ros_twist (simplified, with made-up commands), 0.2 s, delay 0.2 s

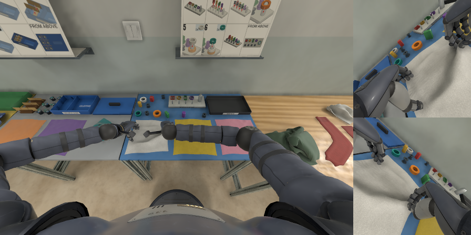R 493 73 26, 1 5 -100, 98 18 2, 0, tips 18 46 121, 22 59 126, 4 57 125, -12 52 121, -27 54 109. L 495 260 23, 1 -5 -100, -98 17 -2, 70, tips 15 -4 125, 21 -89 126, 4 -87 126, -13 -88 123, -28 -91 109. Base. Head 0 52. Camera 125 0 659, 62 0 -79, 0 -100 0

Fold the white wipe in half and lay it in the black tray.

right_twist: {linear: {x: 0.001, y: 0.001, z: 0.005}, angular: {x: 0.00, y: 0.00, z: 0.00}}
right_gripper: {position: 0.000}
right_thumb: {thumb_x: 0.000, thumb_y: 0.000, thumb_z: 0.000}
right_index: {index_x: 0.000, index_y: 0.000, index_z: 0.000}
right_middle: {middle_x: 0.000, middle_y: 0.000, middle_z: 0.000}
right_ring: {ring_x: 0.000, ring_y: 0.000, ring_z: 0.000}
right_little: {little_x: 0.000, little_y: 0.000, little_z: 0.000}
left_twist: {linear: {x: 0.000, y: 0.000, z: 0.000}, angular: {x: 0.00, y: 0.00, z: 0.00}}
left_gripper: {position: 0.074}
left_thumb: {thumb_x: 0.000, thumb_y: 0.000, thumb_z: 0.000}
left_index: {index_x: -0.002, index_y: -0.005, index_z: -0.002}
left_middle: {middle_x: 0.000, middle_y: 0.000, middle_z: 0.000}
left_ring: {ring_x: 0.000, ring_y: 0.000, ring_z: 0.000}
left_little: {little_x: 0.000, little_y: 0.000, little_z: 0.000}
cmd_vel: {linear: {x: 0.000, y: 0.000}, angular: {z: 0.00}}
head: {pan: 0.00, tilt: 0.00}
